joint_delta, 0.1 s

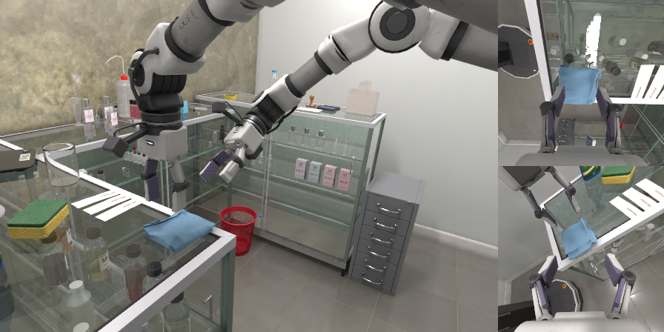R joints 111 -9 62 71 -61 81, 694 18 1084, 4 81 -59, 90 -29 -33, 80. L joints 119 -10 62 6 -56 -80, 691 151 1083, 0 0 -100, 100 8 0, 55. Torso joints 789. Camera 275 469 1346, 55 -75 -36, -79 -61 5

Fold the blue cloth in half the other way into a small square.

R498495500501504476484 L497500497504502423500
